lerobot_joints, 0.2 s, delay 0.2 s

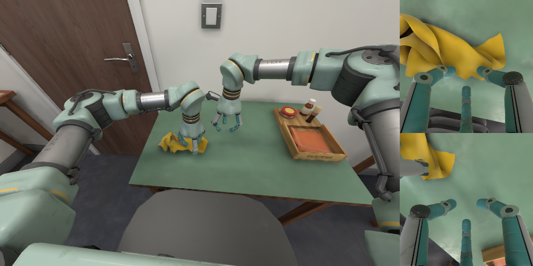R joints 106 16 -111 84 -100 90 -86, 542 -58 98, 0 0 -100, 53 -85 0, 42, tips 0 -29 146, 25 15 147, -25 15 147. L joints 83 24 -86 103 -133 114 1, 473 73 42, 0 0 -100, 77 -64 0, 42, tips 0 30 146, 25 -15 147, -25 -14 147. Torso joints 266. Base. Head 5 47. Camera 106 8 520, 67 6 -74, 9 -100 0
{"right_j1.pos": 105.5, "right_j2.pos": 15.6, "right_j3.pos": -110.8, "right_j4.pos": 83.7, "right_j5.pos": -99.6, "right_j6.pos": 90.4, "right_j7.pos": -85.8, "right_grip.pos": 30, "right_thumb_x.pos": 0.0, "right_thumb_y.pos": -28.7, "right_thumb_z.pos": 146.2, "right_index_x.pos": 25.5, "right_index_y.pos": 14.9, "right_index_z.pos": 146.8, "right_middle_x.pos": -25.1, "right_middle_y.pos": 14.8, "right_middle_z.pos": 146.5, "left_j1.pos": 83.1, "left_j2.pos": 24.1, "left_j3.pos": -85.8, "left_j4.pos": 103.0, "left_j5.pos": -133.5, "left_j6.pos": 113.6, "left_j7.pos": 1.2, "left_grip.pos": 30, "left_thumb_x.pos": 0.0, "left_thumb_y.pos": 29.5, "left_thumb_z.pos": 146.3, "left_index_x.pos": 25.2, "left_index_y.pos": -14.9, "left_index_z.pos": 147.1, "left_middle_x.pos": -24.9, "left_middle_y.pos": -14.4, "left_middle_z.pos": 146.7, "t1.pos": 265.5, "forward.pos": 0.0, "left.pos": 0.0, "turn_left.pos": 0.0, "pan.pos": 5.4, "tilt.pos": 47.1}

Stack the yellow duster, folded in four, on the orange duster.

{"right_j1.pos": 105.5, "right_j2.pos": 15.6, "right_j3.pos": -110.7, "right_j4.pos": 83.7, "right_j5.pos": -99.6, "right_j6.pos": 90.4, "right_j7.pos": -85.7, "right_grip.pos": 30, "right_thumb_x.pos": 0.0, "right_thumb_y.pos": -29.6, "right_thumb_z.pos": 146.3, "right_index_x.pos": 25.9, "right_index_y.pos": 14.8, "right_index_z.pos": 146.8, "right_middle_x.pos": -24.9, "right_middle_y.pos": 14.7, "right_middle_z.pos": 146.5, "left_j1.pos": 80.8, "left_j2.pos": 23.8, "left_j3.pos": -86.5, "left_j4.pos": 105.0, "left_j5.pos": -135.3, "left_j6.pos": 112.6, "left_j7.pos": 4.3, "left_grip.pos": 30, "left_thumb_x.pos": 0.0, "left_thumb_y.pos": 29.4, "left_thumb_z.pos": 146.3, "left_index_x.pos": 25.3, "left_index_y.pos": -15.0, "left_index_z.pos": 146.9, "left_middle_x.pos": -25.3, "left_middle_y.pos": -15.2, "left_middle_z.pos": 146.6, "t1.pos": 265.5, "forward.pos": 0.0, "left.pos": -0.1, "turn_left.pos": 0.0, "pan.pos": 5.5, "tilt.pos": 47.1}
